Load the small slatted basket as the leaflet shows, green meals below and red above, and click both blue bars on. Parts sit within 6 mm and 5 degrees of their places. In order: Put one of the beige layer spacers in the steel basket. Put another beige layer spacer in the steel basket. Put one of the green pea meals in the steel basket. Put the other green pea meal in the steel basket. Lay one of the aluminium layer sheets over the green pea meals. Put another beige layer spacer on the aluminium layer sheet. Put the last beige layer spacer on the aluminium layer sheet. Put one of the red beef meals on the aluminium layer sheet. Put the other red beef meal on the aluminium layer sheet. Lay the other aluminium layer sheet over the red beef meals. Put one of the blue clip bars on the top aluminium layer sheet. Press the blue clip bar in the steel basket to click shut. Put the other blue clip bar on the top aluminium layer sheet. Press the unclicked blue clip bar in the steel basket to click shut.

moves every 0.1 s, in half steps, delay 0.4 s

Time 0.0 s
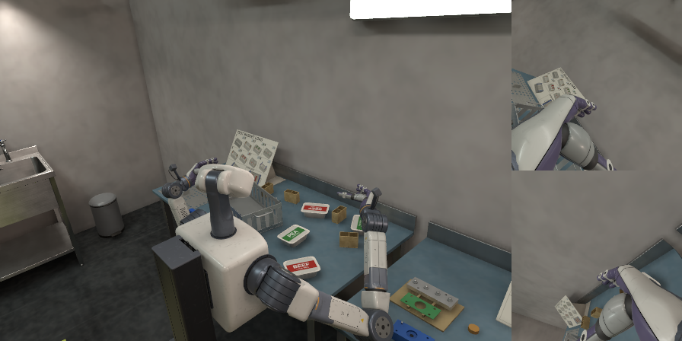C523 R577668567442494581580513559096t515488623i521606624m504606625r487607622l472604602e567725455 L441658631599496511511516402096t515512623i521394624m504394625r487393622l472396602e416743581

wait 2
Li501500500r500511501l500502501
Li502500500m501500500r500542494l502524507
Lm502500500r502564467l506554496
Li502500500r503553448l507562468
Lr502525453l504539454
Lr501504475l502513462
Ll500499484
Lr500499497l501500495
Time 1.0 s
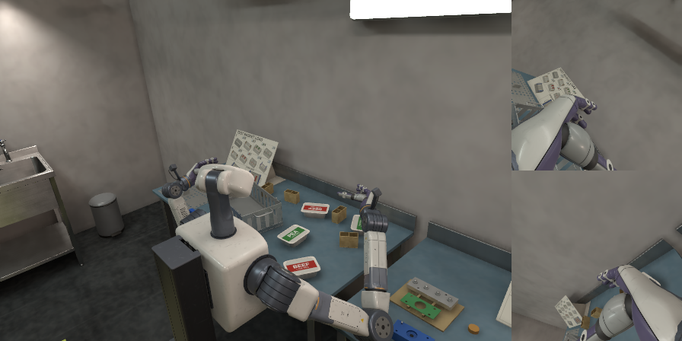C523 R577668567442494581580513559096t515488623i521606624m504606625r487607622l472604602e567725455 L441658631599496511511516402096t515512623i523395624m505394625r488448604l476435606e416743581

R500496500 L500496500r500500498
R500486500e500486500 L500486500r500500499l500500498e500486500
R500474500e500472500 L500474500l500500499e501472498
R500460500e500460500 L500460500e501460498
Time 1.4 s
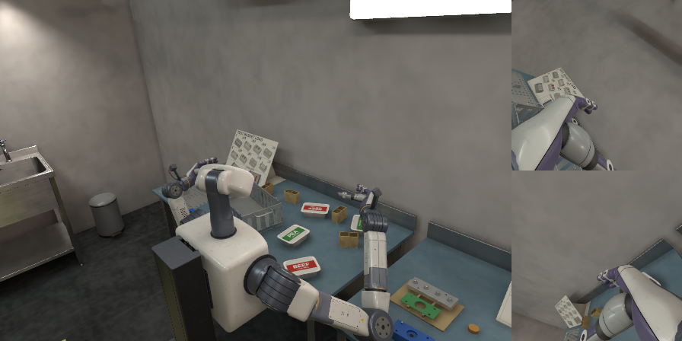C523 R577668567442494581580513559096t515488623i521606624m504606625r487607622l472604602e567725455 L441658631599496511511516402096t515512623i524395624m506394625r490460568l478461562e416743581

R500450500e501452502 L500450500e496452505
R500444500e503448503 L500444500e495448509
R500446500e503450503 L500448500e496450507
R500456500e500456500 L500456500e500456500
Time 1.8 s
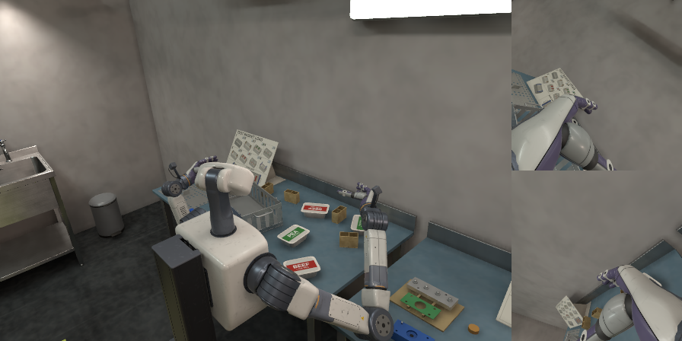C523 R577665567442494581580513559096t515488623i521606624m504606625r487607622l472604602e567720455 L441654631599496511511516402096t515512623i524395624m506394625r490460566l478461560e416738581

R500458500e498456499 L500458500e501456498
R500458500e498456499 L500456500e501456498
R500454500e500454500 L500454500e500454500
R500454500e500454500 L500454500e500454500
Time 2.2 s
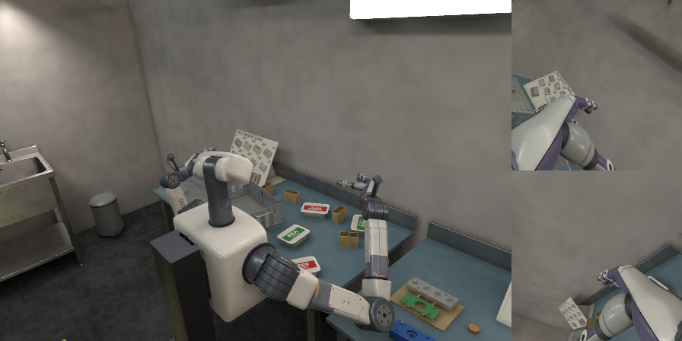C523 R577654567442494581580513559096t515488623i521606624m504606625r487607622l472604602e567710455 L441644631599496511511516402096t515512623i524395624m506394625r490460566l478461560e415728583

R500454500e500454500 L500454500e500454500
R500454500e500454500 L500454500e500454500
R500454500e500454500 L500454500e500454500
R500454500e500454500 L500454500e500454500
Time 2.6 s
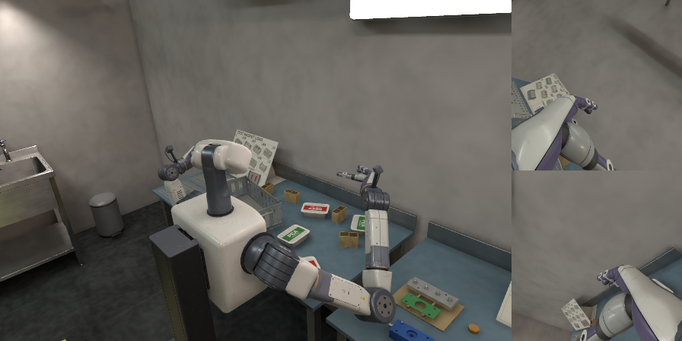C523 R577646567442494581580513559096t515488623i521606624m504606625r487607622l472604602e567704455 L441636631599496511511516402096t515512623i524395624m506394625r490460566l478461560e415722583

R500456500e499456498 L500456500e502456499
R500464500e497460497 L500464500e507460492
R500476500e495470494 L500476500e507472490
hold
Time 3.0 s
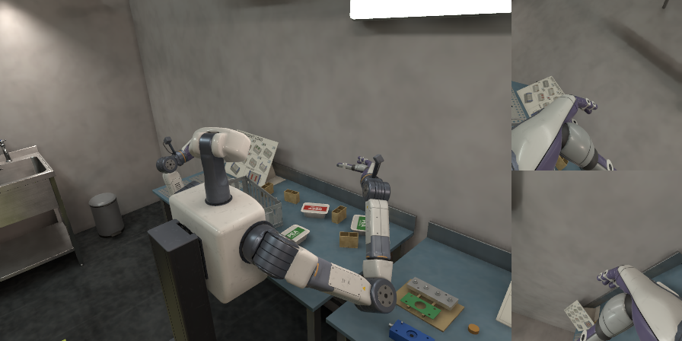C523 R577636567442494581580513559096t515488623i521606624m504606625r487607622l472604602e567692455 L441626631599496511511516402096t515512623i524395624m506394625r490460566l478461560e415710583

hold
R500500500
hold
hold
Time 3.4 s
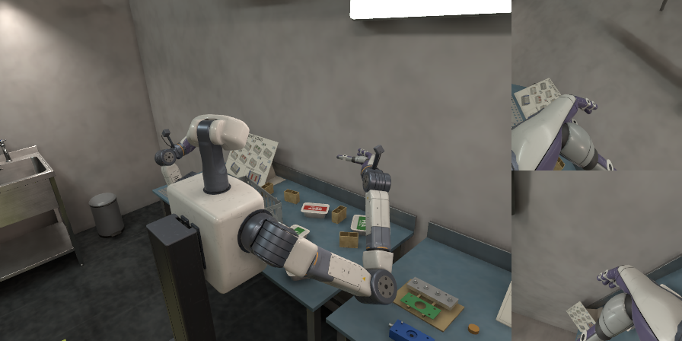C523 R577630567442494581580513559096t515488623i521606624m504606625r487607622l472604602e567686454 L441619631599496511511516402096t515512623i524395624m506394625r490460566l478461560e416704581

hold
B500500497
B500500489
B500500479
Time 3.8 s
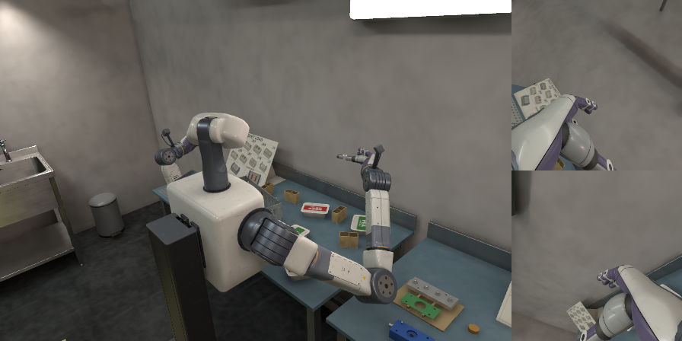C523 R577630567442494581580513559096t515488623i521606624m504606625r487607622l472604602e567686454 L441619631599496511511516402096t515512623i524395624m506394625r490460566l478461560e416704581

B500500468
B500500458
B500500449
B500500442
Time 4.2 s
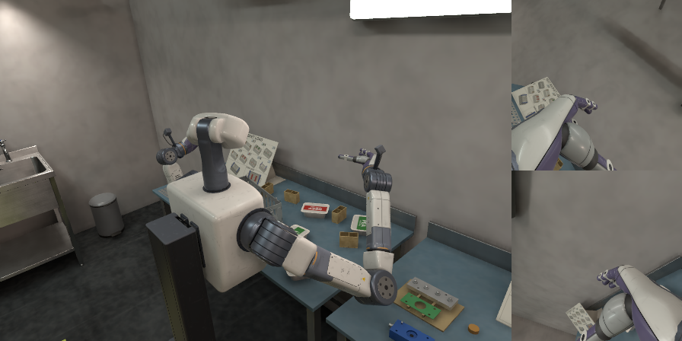C523 R580630563444494583582513556096t515488623i521606624m504606625r487607622l472604602e566686451 L446619631600496508508516402096t515512623i524395624m506394625r490460566l478461560e419704582

B500500435
B500500430
B500500425
B500500423
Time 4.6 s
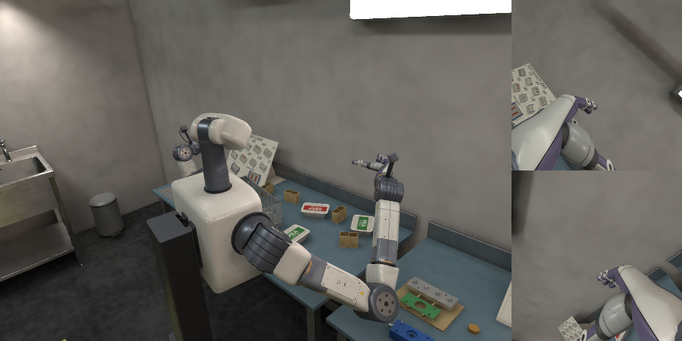C523 R591630542457494590589513543096t515488623i521606624m504606625r487607622l472604602e560686434 L469619630600496493493516402096t515512623i524395624m506394625r490460566l478461560e435704586

B500500422
B500500422
B500500423
B500500427
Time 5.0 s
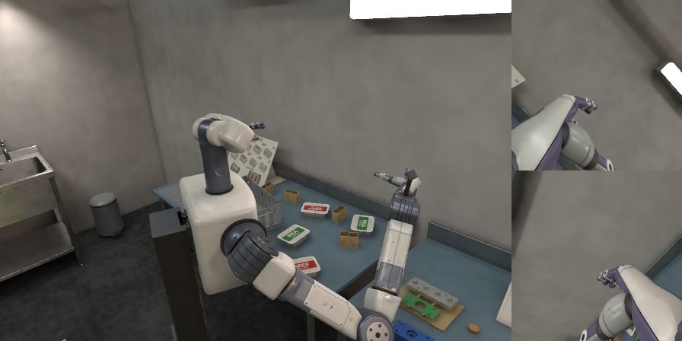C523 R602630509479494598597513522096t515488623i521606624m504606625r487607622l472604602e547686410 L502619622595496470471516406096t515512623i524395624m506394625r490460566l478461560e460704587

B500500431
B500500437
B500500444
B500500452
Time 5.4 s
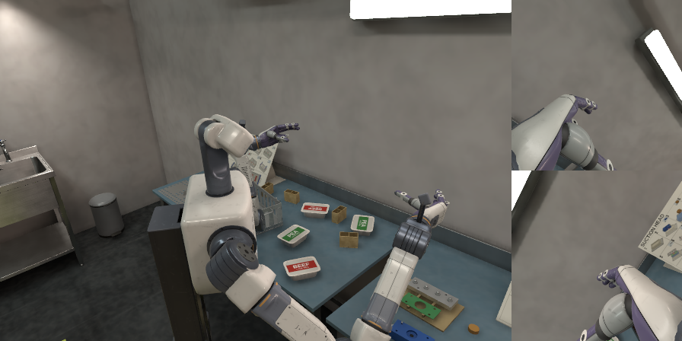C523 R605630477499494600599513501096t515488623i521606624m504606625r487607622l472604602e534686394 L531619608587496451453516413096t515512623i524395624m506394625r490460566l478461560e479704583

B500500461
B500500472
B500500482
B500500492
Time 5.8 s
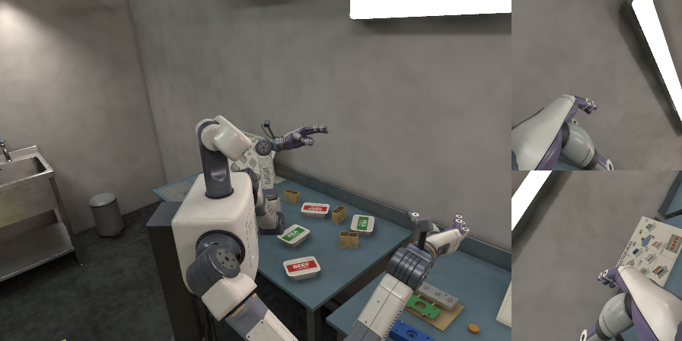C523 R601630446520494598597513481096t515488623i521606624m504606625r487607622l472604602e512686378 L555619590576496435436516425096t515512623i524395624m506394625r490460566l478461560e502704574

hold
hold
L507526504506508508500t500497501i500503501m500501500
L515554507512514514500t500492502i500505502m500504501r500499498l501500498
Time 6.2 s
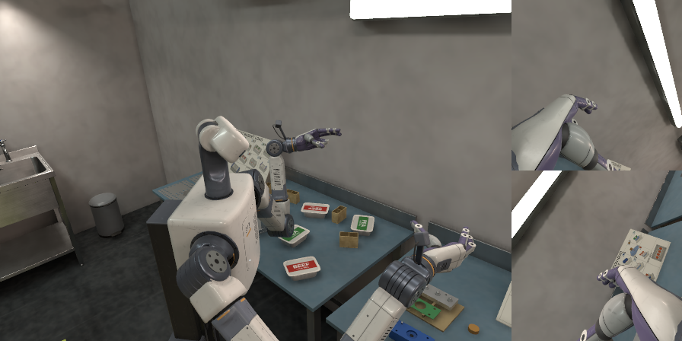C523 R599630437525494597596513475096t515488623i521606624m504606625r487607622l472604602e506686374 L561619583572496430432516429096t515512623i524395624m506394625r490460566l478461560e508704571

L520574510517520520500t500497501i500503501m500502500r500500499l500500499
L522582511521522521500t500501500i500499500r500499500
L524584511523524522500r500500501l500500501
L524586511523524522500
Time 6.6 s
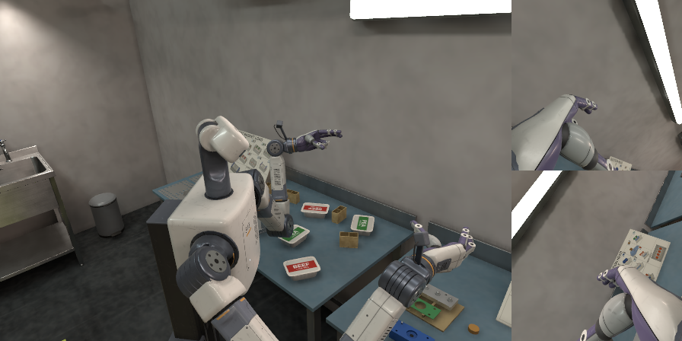C523 R599630438525494597596513476096t515488623i521606624m504606625r487607622l472604602e506686374 L563624584568502427428515433096t515510624i524397625m506395625r490460566l479461560e505705571

L524586511525524520500
L522584509526524518500
L524584510526524518500e486492517
L524584510526524516500
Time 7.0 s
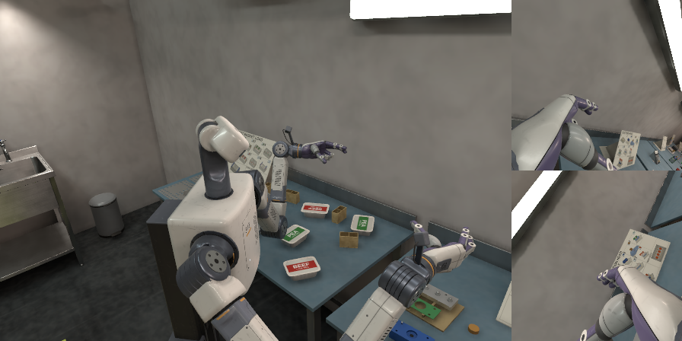C523 R599630438525494597596513476096t515488623i521606624m504606625r487607622l472604602e506686374 L567642586554522419416513447096t515510624i524396625m506396625r490460566l478461560e499706574

L524582510527524515500
L523582507528524513500
L523584507529524513500
L523582507530524511500
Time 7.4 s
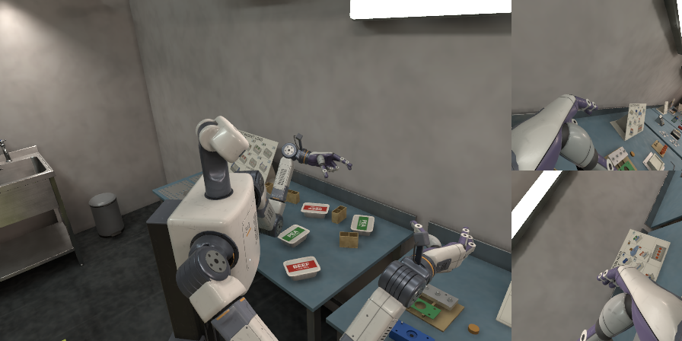C523 R599629438525494597596513476096t515488623i521606624m504606625r487607622l472604602e506686374 L571659588536542417407510465096t515510624i524396625m506396625r490460566l479461560e496704577

L523584507531524509500
L523582507529524507500
L524582505530524505500
L524582505530524505500
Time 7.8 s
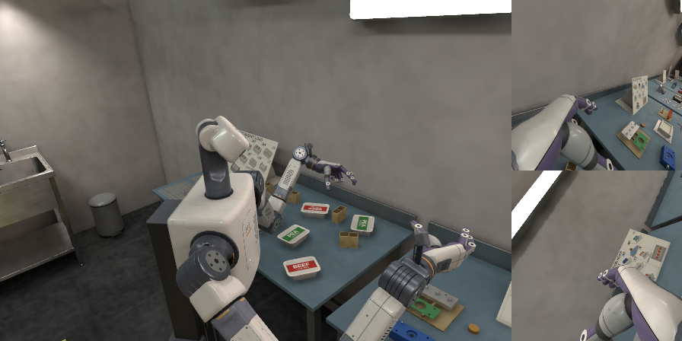C523 R599630438525494597596513476096t515488623i521606624m504606625r487607622l472604602e506686374 L574677589518560422402507483096t515510624i524396625m506396625r490460566l479461560e494701581

L522582505530524503500
L522582505531526501500
L522582505531526501500
L520580504530524499500
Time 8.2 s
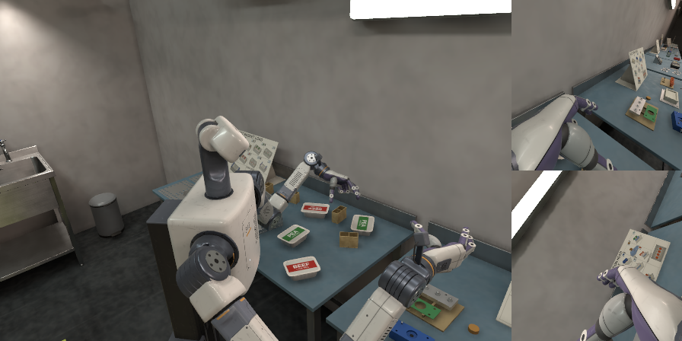C523 R599630438525494597596513476096t515488623i521606624m504606625r487607622l472604602e506686374 L579694591502575434400504501096t515510624i524396625m506396625r490460566l479461560e494699585

L518570503526522497500
L514556502520518498500
L508532502513510498500
L502514501
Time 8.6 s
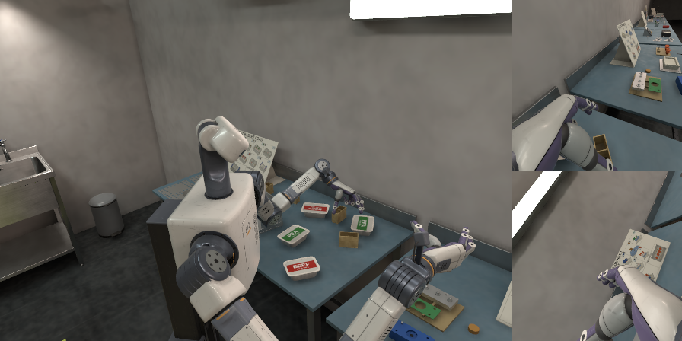C523 R599630438525494597596513476096t515488623i521606624m504606625r487607622l472604602e506686374 L582711592491587452402501520096t515510624i524396625m506396625r490460566l479461560e496697587

hold
hold
hold
hold
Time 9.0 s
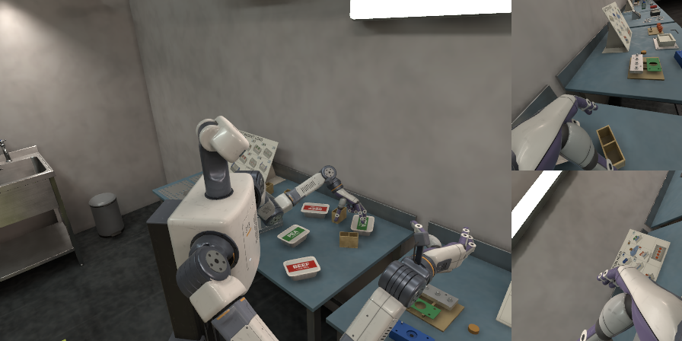C523 R599630438525494597596513476096t515488623i521606624m504606625r487607622l472604602e506686374 L584719593489592461404500528096t515510624i524396625m506396625r490460566l479461560e497696587

hold
L502500499
hold
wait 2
L497524495500498500500
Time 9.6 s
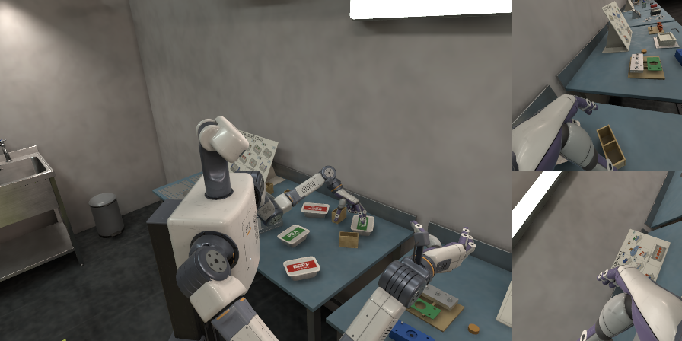C523 R599630438525494597596513476096t515488623i521606624m504606625r487607622l472604602e506686374 L584719593489592461404500528096t515510624i524396625m506396625r490460566l479461560e497696587

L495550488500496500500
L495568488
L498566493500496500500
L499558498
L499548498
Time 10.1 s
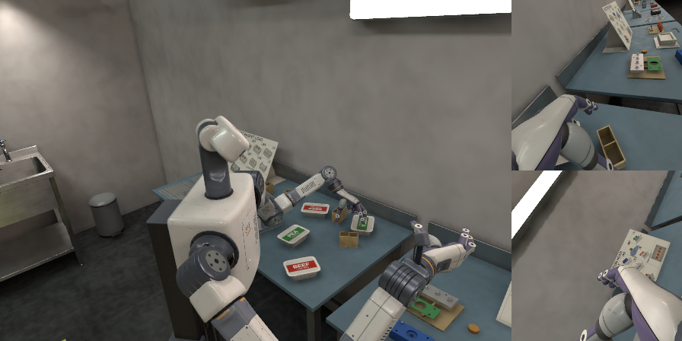C523 R599630438525494597596513476096t515488623i521606624m504606625r487607622l472604602e506686374 L584722592489591461404500527096t515510624i524396625m506396625r490460566l479461560e496698585

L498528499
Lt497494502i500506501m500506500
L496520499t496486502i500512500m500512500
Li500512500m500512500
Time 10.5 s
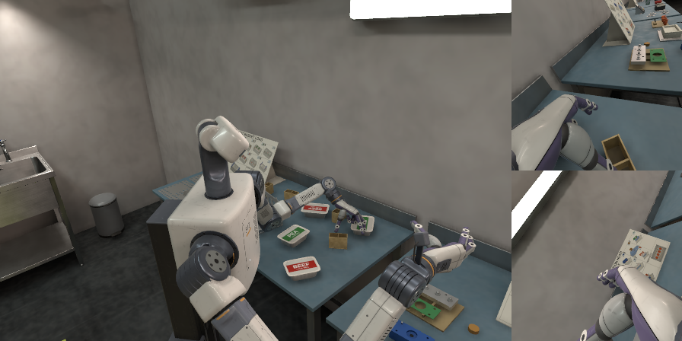C523 R599630438525494597596513476096t515488623i521606624m504606625r487607622l472604602e506686374 L584733591490591461403500525096t515510624i524396625m506396625r490460566l479461560e494701582

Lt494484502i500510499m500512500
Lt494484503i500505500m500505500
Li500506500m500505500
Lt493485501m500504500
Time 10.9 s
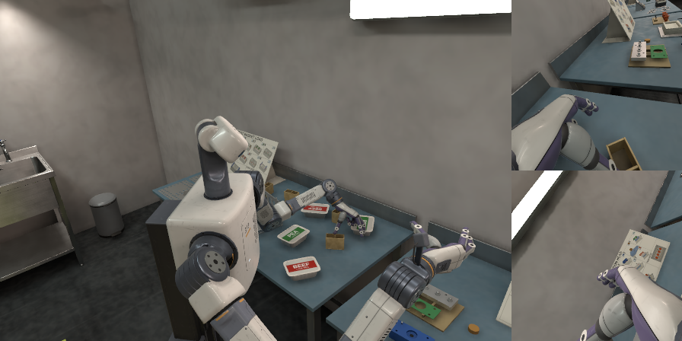C523 R598630437525494597596513476096t515488623i521606624m504606625r487607622l472604602e506686374 L584735591488591461403498525094t521514622i524405626m506404625r490460566l479461560e495700582

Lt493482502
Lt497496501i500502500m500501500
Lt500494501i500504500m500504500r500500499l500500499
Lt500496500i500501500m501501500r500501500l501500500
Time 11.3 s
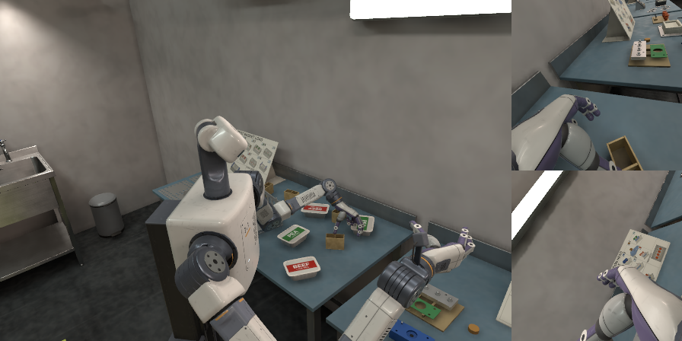C523 R598629437525494597596513476096t515488623i521606624m504606625r487607622l472604602e506686374 L583734592487592462403497525084t522511623i524413625m506412625r490460566l479461560e495700583

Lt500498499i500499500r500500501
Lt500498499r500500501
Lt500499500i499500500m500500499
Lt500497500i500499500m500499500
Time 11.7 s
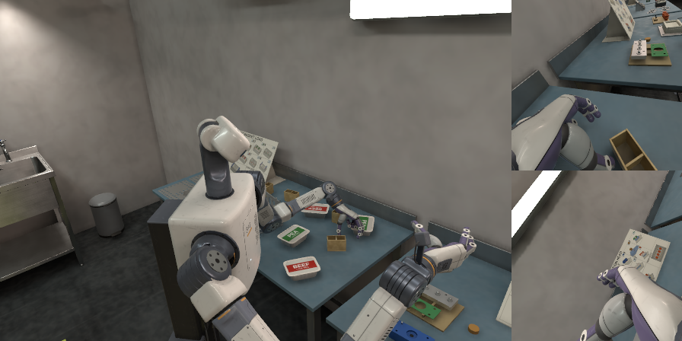C523 R599630438525494597596513476096t515488623i521606624m504606625r487607622l472604602e506686374 L583737591489591461403499525064t515496625i524417625m506416625r490460566l478461559e494701581

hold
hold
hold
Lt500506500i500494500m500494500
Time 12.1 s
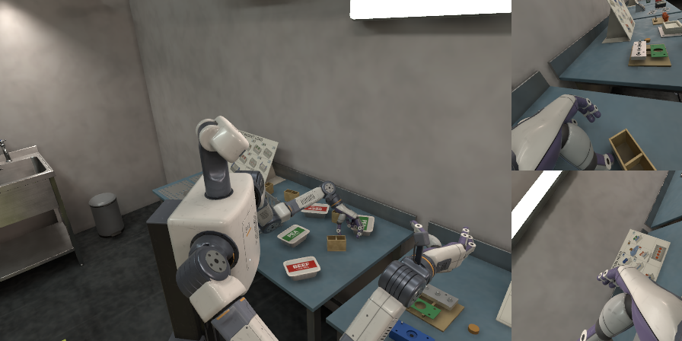C523 R599630438525494597596513476096t515488623i521606624m504606625r487607622l472604602e506686374 L583737591490591461403500525061t515493624i523416625m507417625r490460566l479461560e494701581

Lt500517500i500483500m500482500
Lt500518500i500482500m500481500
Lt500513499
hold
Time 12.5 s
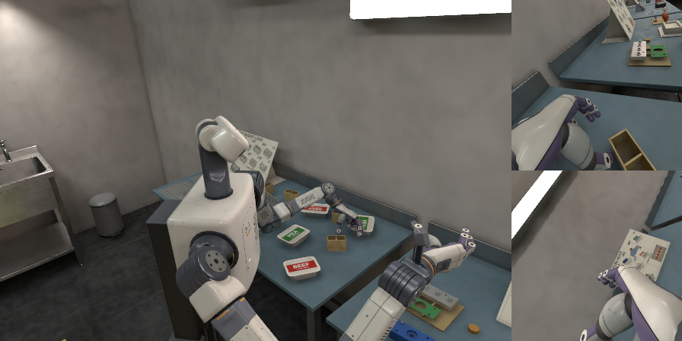C523 R599629438525494597596513476096t515488623i521606624m504606625r487607622l472604602e506686374 L583736591490591461403500525060t515491624i524415625m507416625r490460566l479461560e494701581

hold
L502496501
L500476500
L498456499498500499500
